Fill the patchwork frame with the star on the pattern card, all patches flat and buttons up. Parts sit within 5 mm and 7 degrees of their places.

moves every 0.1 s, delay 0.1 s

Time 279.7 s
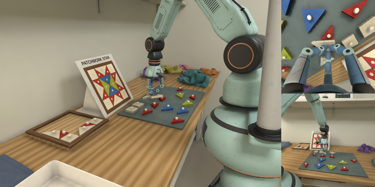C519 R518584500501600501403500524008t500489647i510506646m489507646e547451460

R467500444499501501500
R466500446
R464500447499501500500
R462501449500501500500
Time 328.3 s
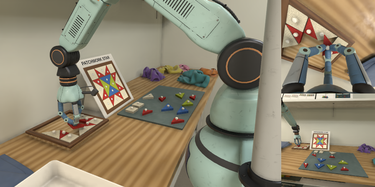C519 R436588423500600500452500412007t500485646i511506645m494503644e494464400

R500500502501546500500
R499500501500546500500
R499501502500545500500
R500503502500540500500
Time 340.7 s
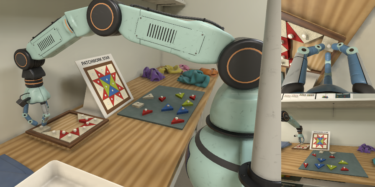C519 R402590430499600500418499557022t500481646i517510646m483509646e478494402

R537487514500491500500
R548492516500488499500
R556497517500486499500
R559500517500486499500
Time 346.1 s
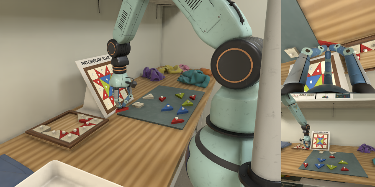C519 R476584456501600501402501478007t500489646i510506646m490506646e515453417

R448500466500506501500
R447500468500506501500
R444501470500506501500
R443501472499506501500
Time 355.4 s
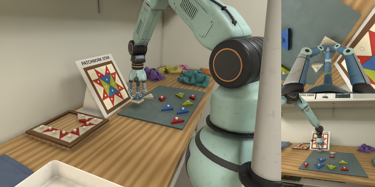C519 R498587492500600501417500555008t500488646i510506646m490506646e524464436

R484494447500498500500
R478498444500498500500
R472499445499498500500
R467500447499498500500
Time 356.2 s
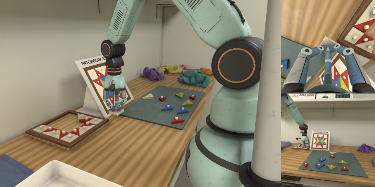C519 R472584449501600501414500550008t500488646i510506646m490506646e513453414

R442501479500498500500
R439501490499498500500
R440501502499498501500
R441500515500498501500
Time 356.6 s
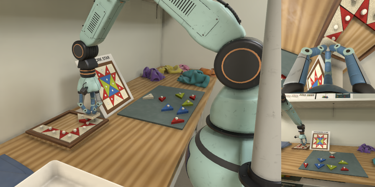C519 R446585442501600500412501548008t500488646i510506646m490506646e501461409

R444500527500498501500
R452502533500498501500
R463504535500498501500
R474507530i494498497m507497496
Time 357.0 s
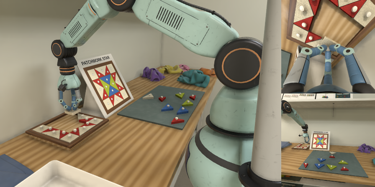C519 R424585454501600500411501545008t500488646i510506646m490506646e490478413

R484511522501499501500
R492511513
hold
hold
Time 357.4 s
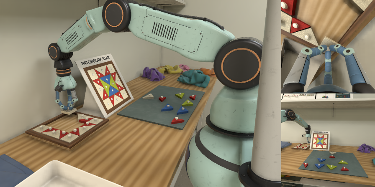C519 R418589462501600500410501544008t500488646i510507646m490506646e486493418

hold
hold
R499503500
R498506500
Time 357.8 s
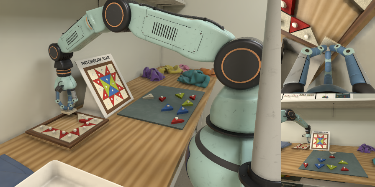C519 R418589462500600501410500544008t500488646i510507646m490506646e486493418

R499509499
R500510500
R500509501
R500507502
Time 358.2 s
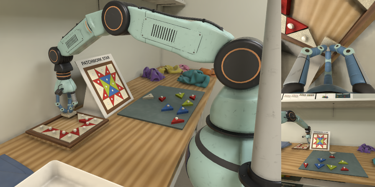C519 R418593462501600501410500544008t500488646i510507646m490506646e485495419

R500505503
R500504503
R500504502
R500503501
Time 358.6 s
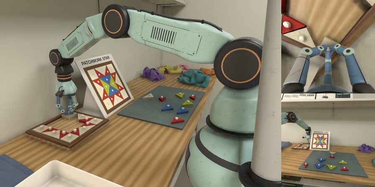C519 R418595463500600501410500544008t500488646i510507646m490506646e485498419

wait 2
Rt500502499i497499499m504499499
Rt500499500i499500500m500499500
Rt500498500i502501500m498501500
Rt500496500i504502500m496502500
Rt500495500i505503500m495503500
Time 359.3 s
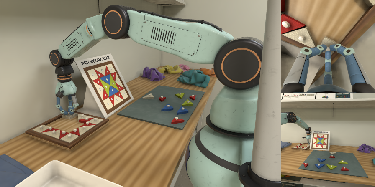C519 R418595463500600501410500544011t500486646i511507646m488507646e485498420

Rt500495500
Ri504502500
hold
R500496500
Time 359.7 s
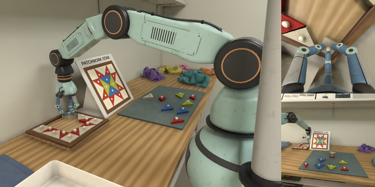C519 R418595463500600501410500544021t500481646i516510646m484509647e485498420

R500487500499500500500
R502481497499501501500i500499500
R506480492500502501500
R513482482500505500500
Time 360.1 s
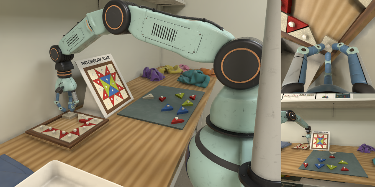C519 R419590462499600500411499545022t500481646i517510646m484509647e486494419

R522485471500508499500
R533490464500511500500
R544495460500514500500
R554499469499515499500
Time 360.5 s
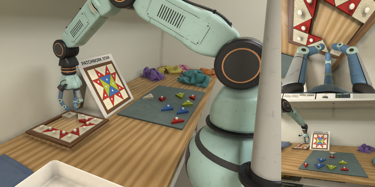C519 R429584449499600501417499556022t500481646i517509646m484510647e491476413

R562500484499515499500
R563500505499515499500
R559500524499515499500
R555500537499516499500
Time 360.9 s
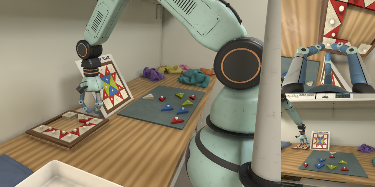C519 R455584445499600500432499574022t500481646i517509646m484509647e503459410

R549500544500516499500
R545501548500515499500
R544501552500515499500
R541501553500515499500
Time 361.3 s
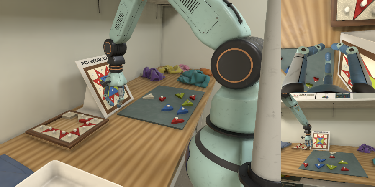C519 R477584464499600500451500587022t500481646i517509646m484509647e513456419

R540500552500515499500
R540500552501515500500
R541501553501515500500
R542501552500515499500
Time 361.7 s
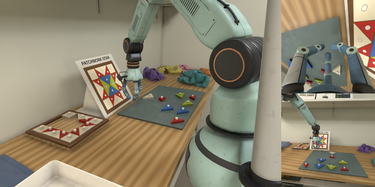C519 R495584486499600500472500596022t500481646i517509646m484510647e522459431

R544501551500516499500
R545500549501516499500
R547500547501515500500
R546501541501514500500
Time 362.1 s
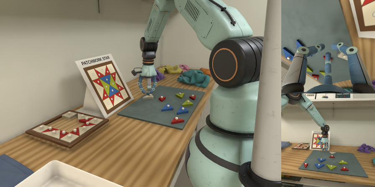C519 R515584508500600499495501600022t500481646i517509646m484510647e532466442

R544504533501513499500
R535507524501510499500
R523511515501506500500
R512511507501503500500
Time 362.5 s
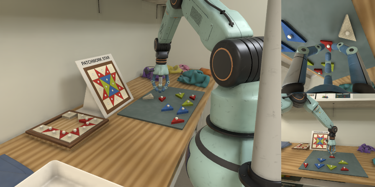C519 R532586520499600500512501599022t500481646i517509646m484510647e541472450

hold
R501501500
R500500500
hold
R500503500
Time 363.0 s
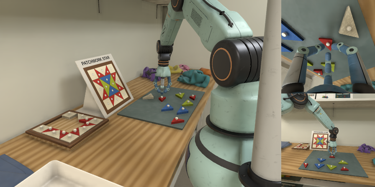C519 R534589521499600500514500599022t500481646i517509646m484510647e543474452

R500509499
R500513499
R500514500
R500511500
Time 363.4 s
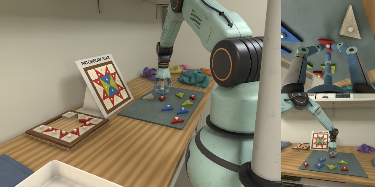C519 R534592521500600500514500599022t500481646i517509646m484510647e543476453

R499507500
R500504500
R500502500
hold
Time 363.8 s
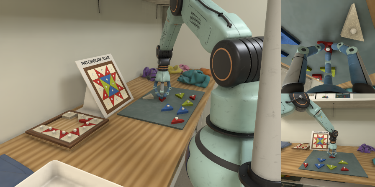C519 R534596521500600500514500599022t500481646i517509646m484510647e542478454

hold
Rt500504500i496498500m504497500
hold
Rt500504500m504497500
Rt500504500i496498500m505497500
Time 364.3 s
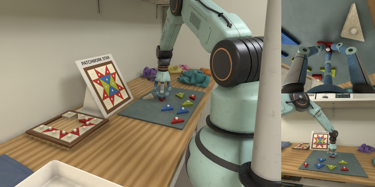C519 R534596521500600500514500599017t500484646i515508646m486508647e542478454

Rt500504500i496498500m505498500
Rt500504500i496498500m505498499
Rt500499500i496498500m501500499
Rt500503498i496498498m505497497
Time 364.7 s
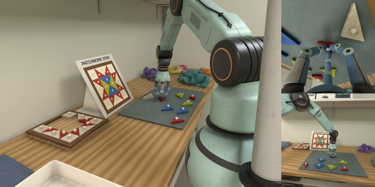C519 R534596521500600500514500599009t500487647i511506647m490506647e542478454

Rt500506497i493496496m508495495
Rt500504498i496498497m506496497
R500495500
R500487500
R498481497500500499500
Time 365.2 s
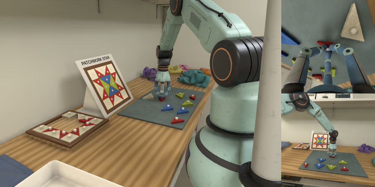C519 R534595521500600500514500599008t500487646i511506646m490505647e542478454

R494480492499499499500m505497498
R487482484499497500500
R479484474500495500500
R471489464500493500500
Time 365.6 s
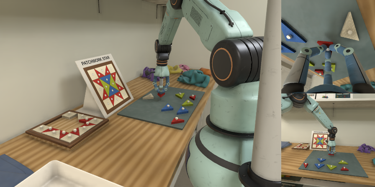C519 R531587518500600500512500599008t500487646i511506646m490505647e541471450

R464494455500491500500
R460498451500490500500
R460500452499490500500i495497498m506497497
R459500452499490500500t500504498i495497497
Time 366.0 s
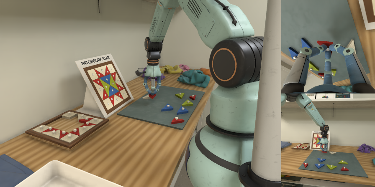C519 R516584500500600501499499600008t500487646i511506646m490505647e533461439

R459500453499491500500t500505498i494496497m507496496
R458500452499490501500
R457500453499490501500
R457499455500491500500m507496496
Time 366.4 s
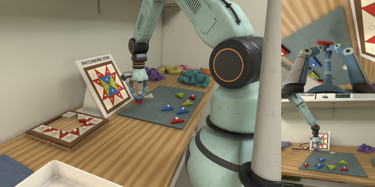C519 R497584480501600500484500599008t500488646i511506646m490505647e524456428

R457500456499491500500
R455500456499490501500
R453500458499490501500
R451500460500490501500
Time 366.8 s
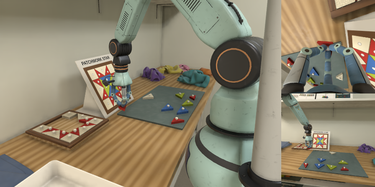C519 R478584461501600500471500596008t500488646i511506646m491505647e515455418

R450500462500490500500
R446500466499490500500
R444500472499491501500
R443500486499491501500
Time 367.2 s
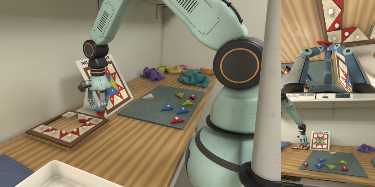C519 R455584444501600500456500590008t500488646i511506646m491505647e504458410

R441500502500490501500
R450502519500491501500
R464503532500492501500
R480507533500494501500
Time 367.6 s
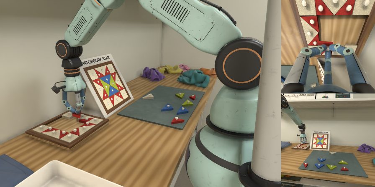C519 R431584445501600500444500583008t500488646i511505646m491505647e493471410

R490511525500496501500
R495511514
hold
R500501502
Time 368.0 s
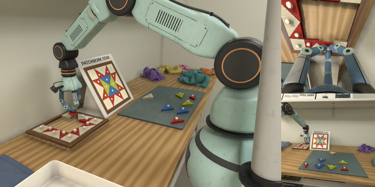C519 R426588455500600500439501579008t500488646i511505646m491505647e489482415

hold
hold
R500504499500499500500
R501508499
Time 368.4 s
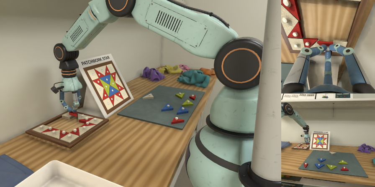C519 R426588456500600500439500579008t500488646i511505646m491505647e489482416

R501510499
R500510500
R500509500
R500507502
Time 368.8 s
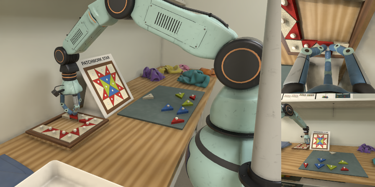C519 R426592455500600500438500579008t500488646i511505646m491505647e489484416

R500505503
R500504504
R500503503
R500503501i493497496m506496497
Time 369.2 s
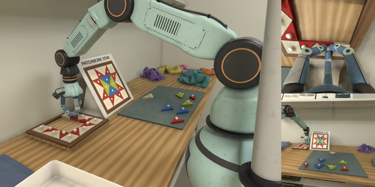C519 R426595457500600500438500579008t500488646i511505646m491505647e488486417

hold
Rt500504498i494497497m505496497
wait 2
Rt500502499i497498498m503498498
Rt500500501i499500500m501500500
Rt500498500i502501500m498501500
Rt500496500i504502500m496502500
Rt500494500i505503500m493504500
